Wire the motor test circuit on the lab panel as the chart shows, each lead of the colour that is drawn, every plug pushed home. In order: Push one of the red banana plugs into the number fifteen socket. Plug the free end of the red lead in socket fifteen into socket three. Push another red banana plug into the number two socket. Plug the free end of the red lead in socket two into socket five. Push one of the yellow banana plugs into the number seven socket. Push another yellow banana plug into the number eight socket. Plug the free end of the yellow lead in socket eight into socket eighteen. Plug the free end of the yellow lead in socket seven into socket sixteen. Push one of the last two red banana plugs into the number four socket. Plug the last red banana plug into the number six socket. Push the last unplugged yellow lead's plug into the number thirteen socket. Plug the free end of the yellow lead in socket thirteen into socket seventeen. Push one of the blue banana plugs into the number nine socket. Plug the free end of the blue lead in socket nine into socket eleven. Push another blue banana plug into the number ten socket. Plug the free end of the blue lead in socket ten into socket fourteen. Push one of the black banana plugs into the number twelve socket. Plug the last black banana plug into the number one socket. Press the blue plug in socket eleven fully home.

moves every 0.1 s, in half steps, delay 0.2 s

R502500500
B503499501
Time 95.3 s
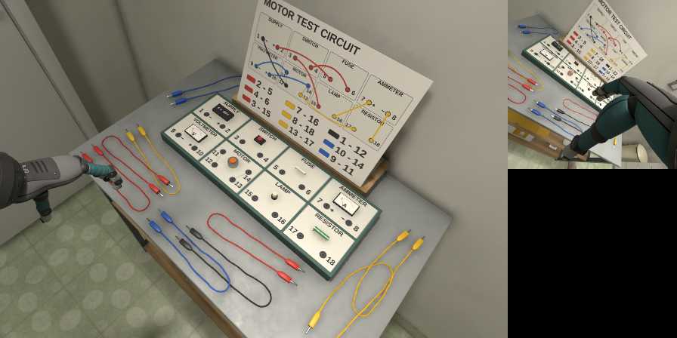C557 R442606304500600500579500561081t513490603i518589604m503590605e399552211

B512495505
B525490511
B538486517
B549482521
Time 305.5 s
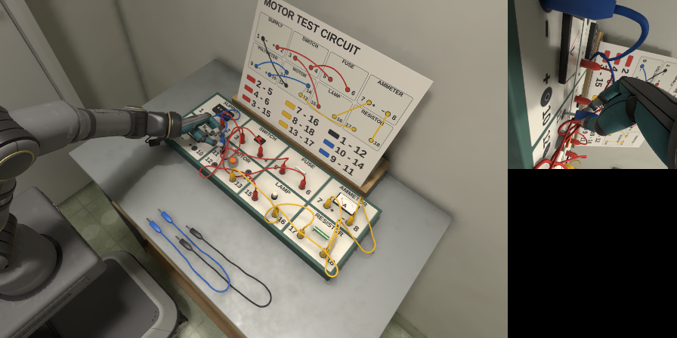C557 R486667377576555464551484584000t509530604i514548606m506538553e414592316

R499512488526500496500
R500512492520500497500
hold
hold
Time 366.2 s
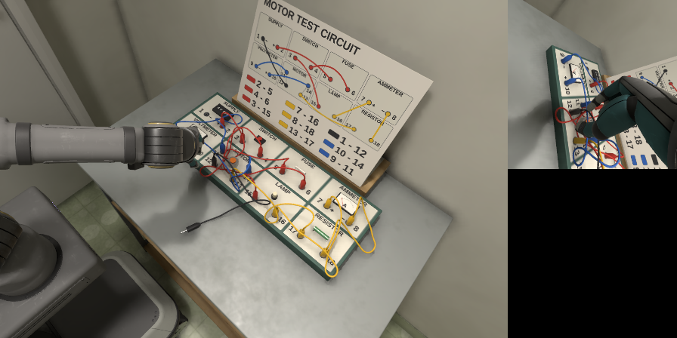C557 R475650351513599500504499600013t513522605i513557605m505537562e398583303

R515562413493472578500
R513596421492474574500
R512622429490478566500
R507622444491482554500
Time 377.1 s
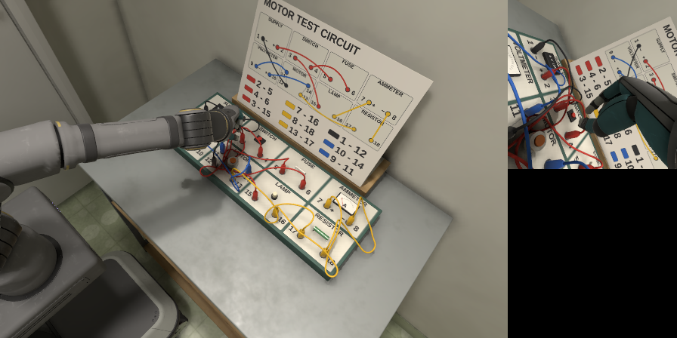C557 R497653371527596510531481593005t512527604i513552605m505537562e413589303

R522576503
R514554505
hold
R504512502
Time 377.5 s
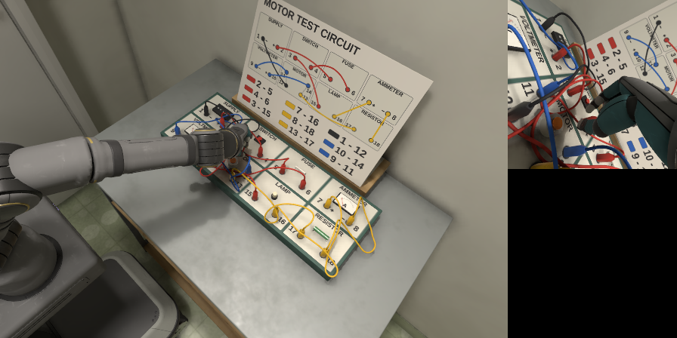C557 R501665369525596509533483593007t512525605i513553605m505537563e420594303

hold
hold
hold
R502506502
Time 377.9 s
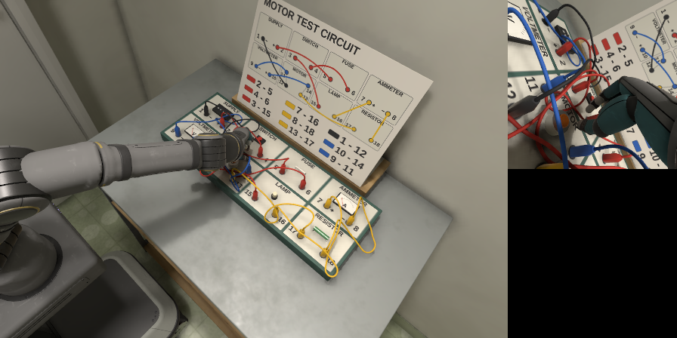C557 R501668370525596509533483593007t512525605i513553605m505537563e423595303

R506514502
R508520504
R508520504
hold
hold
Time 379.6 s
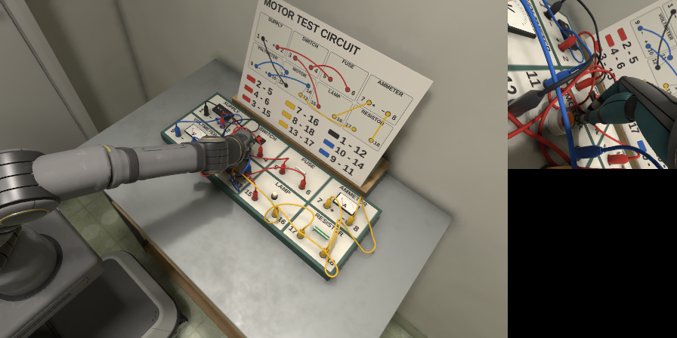C557 R503671370525596509533483593000t512535606i514545606m505537562e425597303

Rt504530486i506473485
Ri505475486m500500497
Rm500500497
Rt504528487
Rm500500497
hold
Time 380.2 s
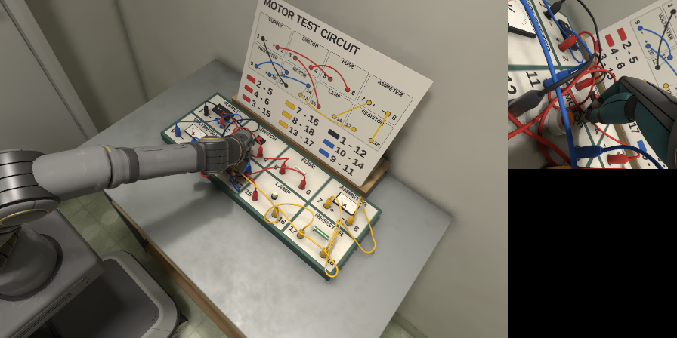C557 R503671370525596509533483593000t512537605i514543605m505537558e425597303

R502496496m500500498
R504492494m500500498
R509486490m500500498
R511484489m500500498
R513480487m500501498
R513480487
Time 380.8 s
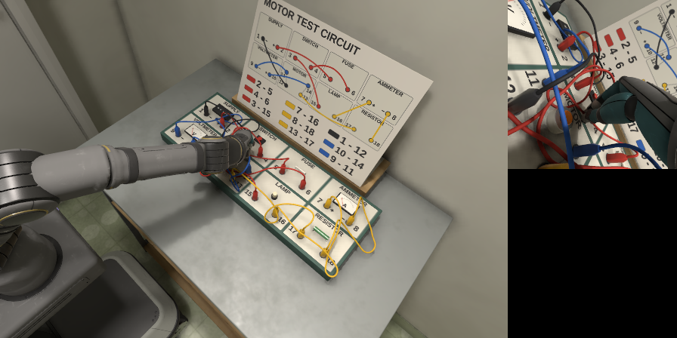C557 R503670370525596509533483593000t512537605i514543605m505537555e425597303

R511482489
R509484490
hold
hold
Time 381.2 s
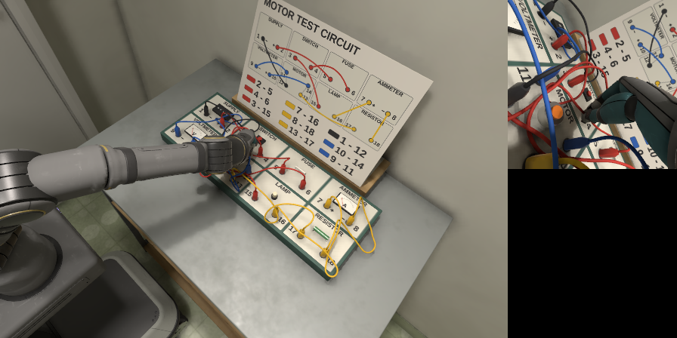C557 R505668368525596509533483593000t512537605i514543605m505538553e424597302

R502496498
hold
hold
hold
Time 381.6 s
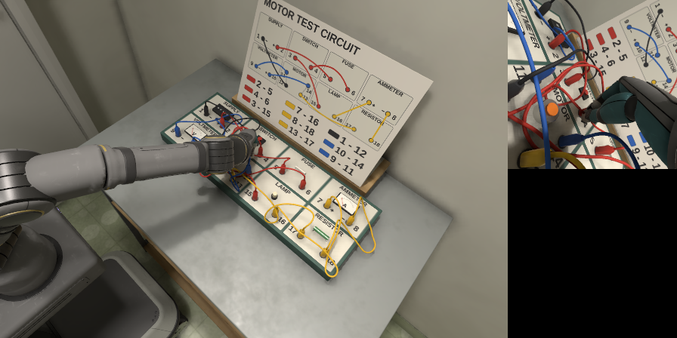C557 R505666367525596509533483593000t512537605i514543605m505538553e424597302

hold
Rt503525489i504477488m500499500
Rt502511495i502489495m500498503
Rt501495499i499504499m500499507
Rt501489499i498510500m500499508
Rt501488499i498512500
Rt501489499i498510500
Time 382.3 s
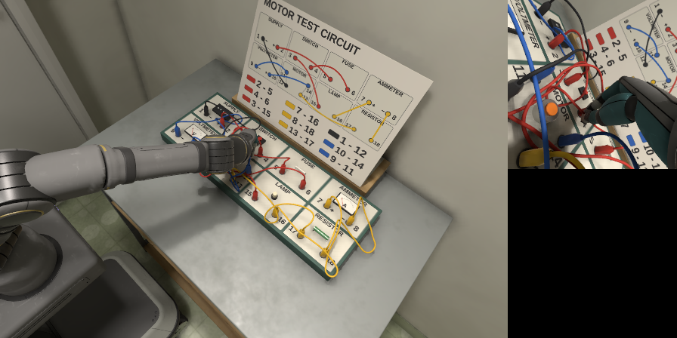C557 R505666367525596509533483593000t512536605i515543605m505536556e424597302

Rt500496500i499504500m500500502
Ri500500501
Rt500502500i500498500
Rt500501500i500498500
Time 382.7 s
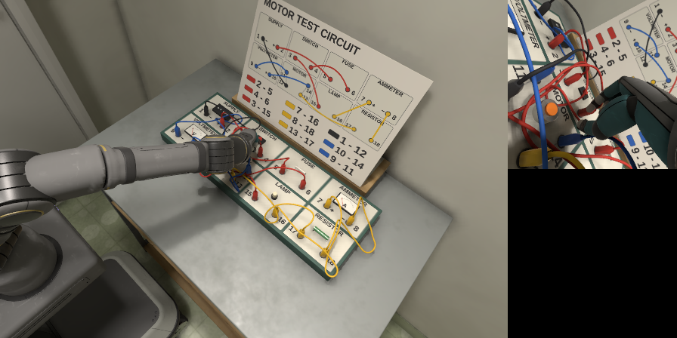C557 R505666367525596509533483593009t513524604i513555605m505536562e424597302

R498490500
R490474499
R484452499
R476436501
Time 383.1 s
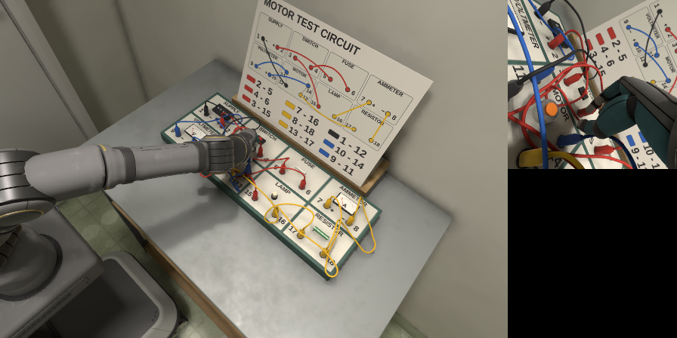C557 R505666367525596509533483593007t513525604i513553605m505536563e424596302

R468424504498504498500
R455420511494508492500
R445432521487514483500t500496500i500504500
R440458532479522475500
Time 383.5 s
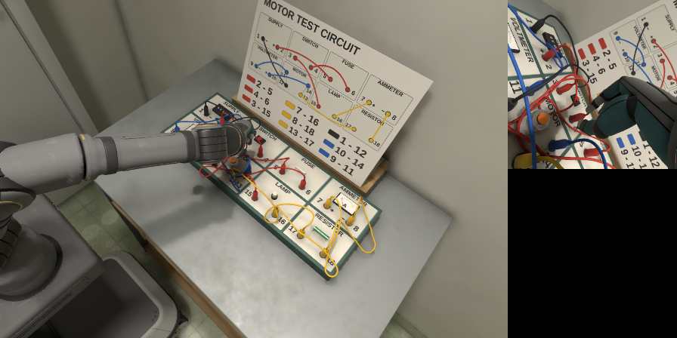C557 R502657367526596508534483592007t513525604i513553605m505536563e419593303

R440482538474526468500
R441496541474528464500
R446498539476524467500
R450498539478522469500
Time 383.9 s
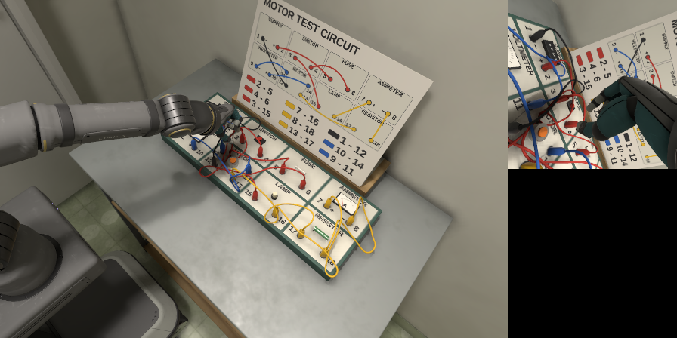C557 R493650371538592495542488590012t513522604i513556605m505536563e406586308

R452500539476522471500
R445504545468526466500
R439506552462530458500
R445524549460530458500
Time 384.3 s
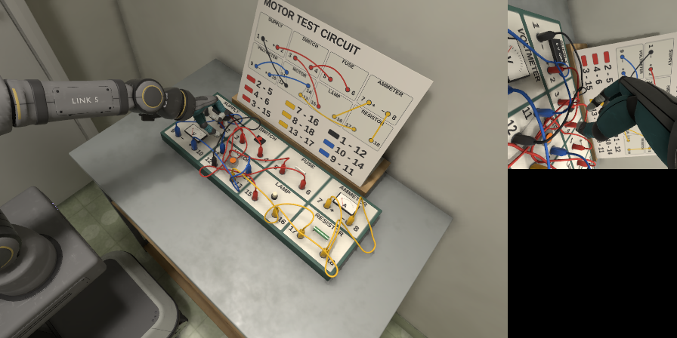C557 R485651376550584478551492586012t513522604i513557605m505536563e395584315

R460546538466526460500
R487564515476518473500
R510572495
R525568479
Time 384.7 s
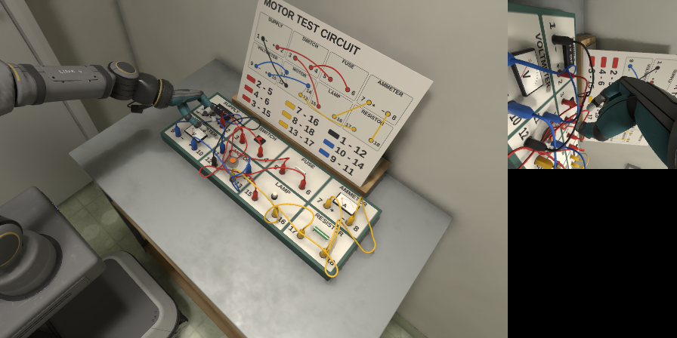C557 R478655381560566455562497578012t513522604i513557605m505536563e392586324

R532560474e510520533
R525542477
hold
hold
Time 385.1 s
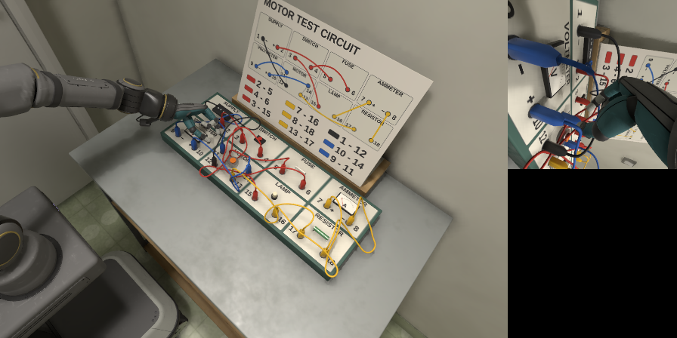C557 R481664379562561451564497577012t513522604i513557605m505536563e393590332

hold
hold
R510508493500498500500
R519514487500494500500t500500501
R525520483500492500500
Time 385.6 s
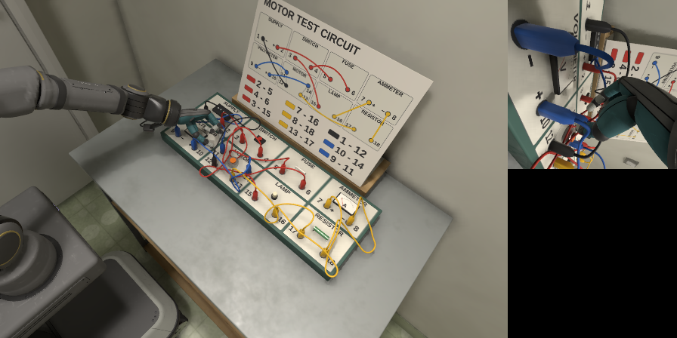C557 R482666378562561451564497577012t513522604i513557605m505536563e394591333

R523518483500492500500
R517514489t500501500
R510506493500496500500
hold
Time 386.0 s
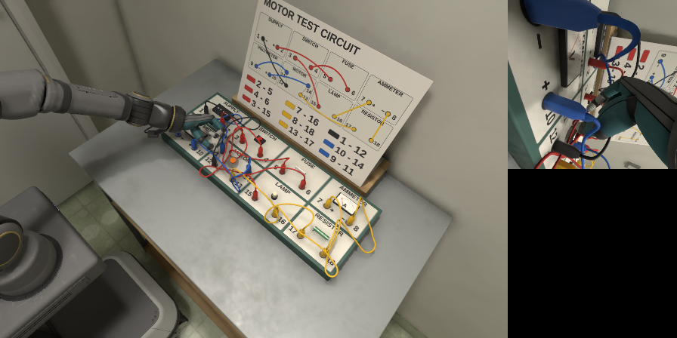C557 R485669376563561453561497579013t513521605i513557605m505536563e395591334

R502500498t500505500i500497500
Rt500506500i500495500
Rt500506500i500495500
Rt500506500i500495500
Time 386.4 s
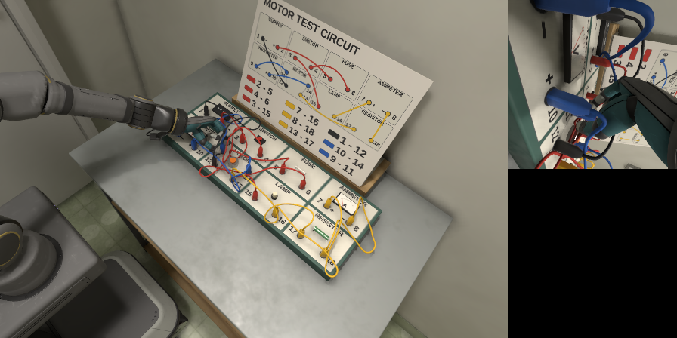C557 R486670375564561454560497580009t513524605i513555605m505536563e395591334

Rt500506500i501495500
Rt500506500i500499500
Rt501515495i502485495m500500499
Rt503529486i505472486m500500497
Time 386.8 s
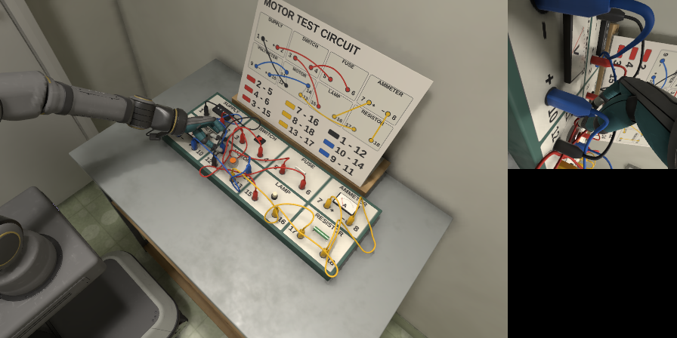C557 R486670375564561454560497580002t513529605i513551606m505536563e395591334

Rt505538477i508463477
Ri508464478m500500497
Rm500500497
hold
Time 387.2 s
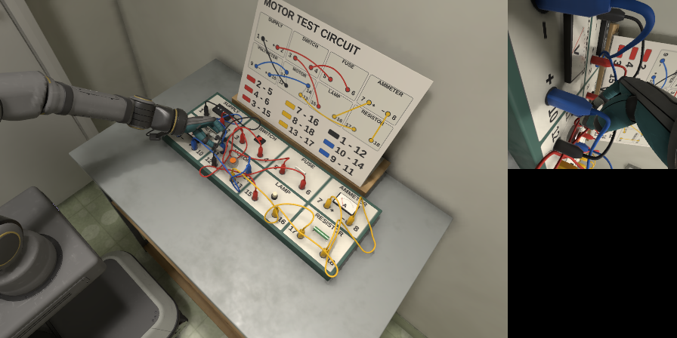C557 R486670375564561454560497580000t512532605i513550606m505536560e395591334

Rm500500497
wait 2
Rm500500498
R500502500
R500506500
R500510500m500500498
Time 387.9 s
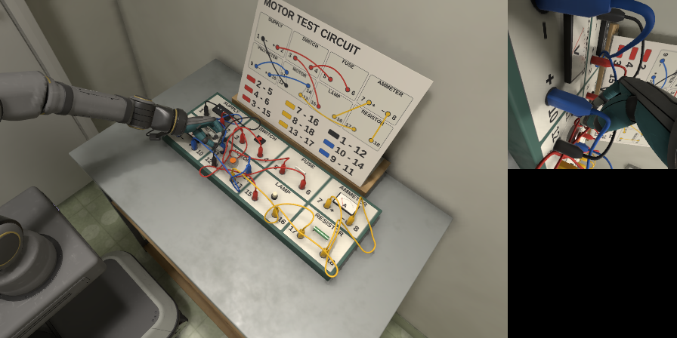C557 R486670375564561454560497580000t512532605i513550606m505537556e395591334

R502516500
R502518500
R502522500
R502522500t508535479m500501499
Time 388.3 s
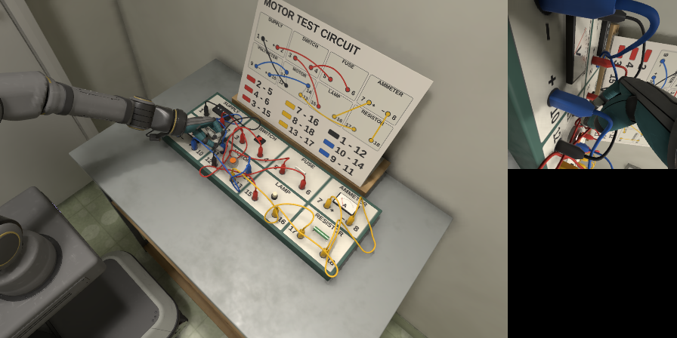C557 R486670375564561454560496580000t510533604i513550606m505537554e395592334

R502520498500500502500
R502514498
R502504498t509525487i506473485m500500502
R502496498t507505497i502491496m500500504
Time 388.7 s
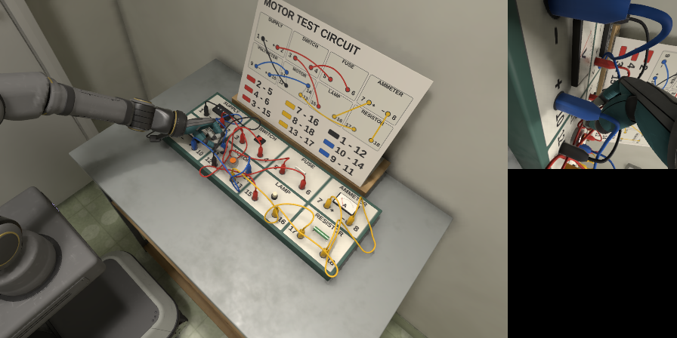C557 R486671376565561454560496580000t507533604i513550606m505538553e395592335

R502494498t506491500i500505499m500498507
Rt506489501i500508500m500499507
Rt505490500i499509500
Rt502493501i499505501m500501503
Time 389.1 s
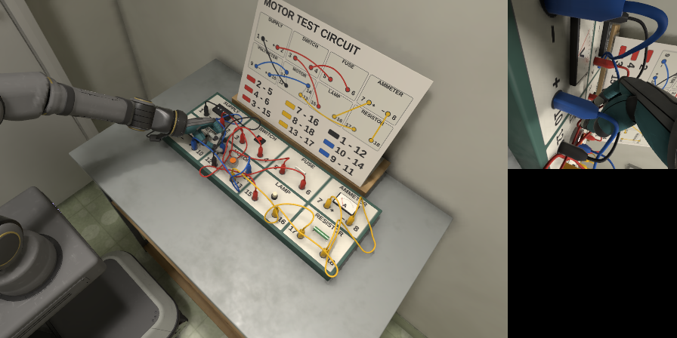C557 R486671376564561454560496580003t511528604i513551605m505536558e395592335

Ri500501500m500500502
Ri500499500
R500496502
R489486511
R475470523t500501500
